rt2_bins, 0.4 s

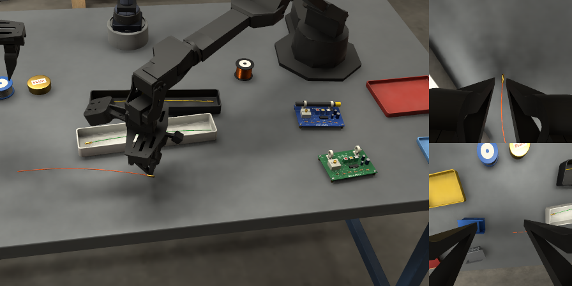R 358 -230 1004, 0 -2 -100, -5 100 -2, 66. L 464 61 874, -1 -1 -100, 97 -24 0, 16. Camera 1211 85 1657, -72 9 -69, 6 100 7

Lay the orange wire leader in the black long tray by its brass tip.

0 128 128 128 128 128 128 0 128 129 119 127 126 128 190
